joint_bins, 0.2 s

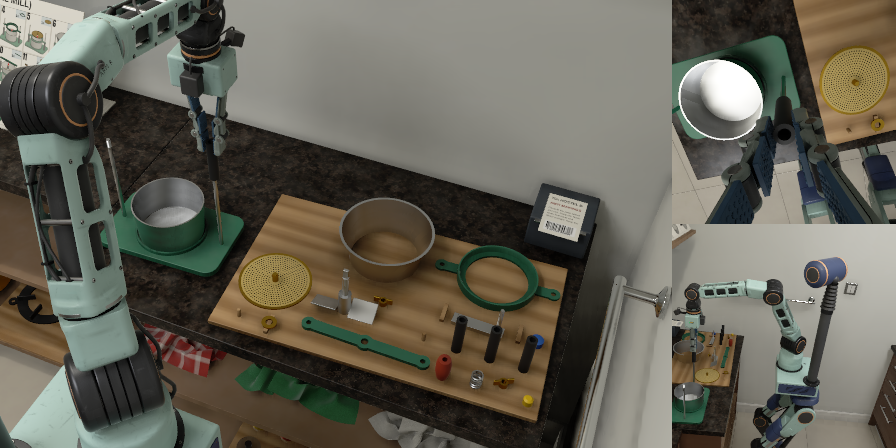R joints -48 27 -48 83 20 78 -3, 523 128 1097, 0 0 -100, 4 -100 0, 18. Torso joints 335. Base. Camera -432 -477 2013, 66 25 -71, 38 -92 2

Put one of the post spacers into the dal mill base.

128 134 131 143 133 109 124 0 128 128 128 128
